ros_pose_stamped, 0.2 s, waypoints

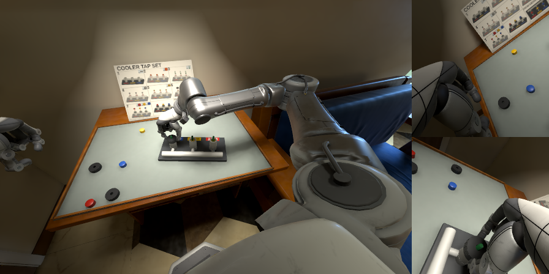R 563 -116 92, -1 -1 -100, 67 74 -2, 22, tips 14 24 134, 17 76 135, 7 47 73, -11 44 65. L 528 237 225, 0 0 -100, -97 26 0, 15, tips 16 -28 122, 18 -73 123, 7 -47 80, -11 -44 71. Base. Camera 126 -39 507, 62 -35 -70, -49 -87 0
right_pose: {position: {x: 0.5633, y: -0.1155, z: 0.0921}, orientation: {x: -0.359, y: -0.933, z: 0.007, w: 0.004}}
right_gripper: {position: 0.0215}
right_thumb: {thumb_x: 0.0142, thumb_y: 0.0240, thumb_z: 0.1340}
right_index: {index_x: 0.0165, index_y: 0.0761, index_z: 0.1352}
right_middle: {middle_x: 0.0071, middle_y: 0.0473, middle_z: 0.0726}
right_ring: {ring_x: -0.0105, ring_y: 0.0436, ring_z: 0.0647}
left_pose: {position: {x: 0.5278, y: 0.2373, z: 0.2252}, orientation: {x: 0.608, y: -0.794, z: -0.001, w: 0.001}}
left_gripper: {position: 0.0153}
left_thumb: {thumb_x: 0.0160, thumb_y: -0.0284, thumb_z: 0.1224}
left_index: {index_x: 0.0175, index_y: -0.0728, index_z: 0.1234}
left_middle: {middle_x: 0.0066, middle_y: -0.0470, middle_z: 0.0800}
left_ring: {ring_x: -0.0107, ring_y: -0.0435, ring_z: 0.0712}
base: {forward: 0.0000, left: 0.0000, turn_left: 0.000}

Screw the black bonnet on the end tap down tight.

right_pose: {position: {x: 0.5660, y: -0.1147, z: 0.0921}, orientation: {x: -0.553, y: -0.833, z: 0.002, w: 0.000}}
right_gripper: {position: 0.0072}
right_thumb: {thumb_x: 0.0149, thumb_y: 0.0392, thumb_z: 0.1306}
right_index: {index_x: 0.0183, index_y: 0.0599, index_z: 0.1315}
right_middle: {middle_x: 0.0071, middle_y: 0.0473, middle_z: 0.0705}
right_ring: {ring_x: -0.0106, ring_y: 0.0446, ring_z: 0.0625}
left_pose: {position: {x: 0.5272, y: 0.2373, z: 0.2257}, orientation: {x: 0.608, y: -0.794, z: 0.001, w: 0.000}}
left_gripper: {position: 0.0166}
left_thumb: {thumb_x: 0.0156, thumb_y: -0.0280, thumb_z: 0.1224}
left_index: {index_x: 0.0174, index_y: -0.0733, index_z: 0.1242}
left_middle: {middle_x: 0.0063, middle_y: -0.0473, middle_z: 0.0799}
left_ring: {ring_x: -0.0107, ring_y: -0.0434, ring_z: 0.0704}
base: {forward: 0.0000, left: -0.0006, turn_left: -0.001}
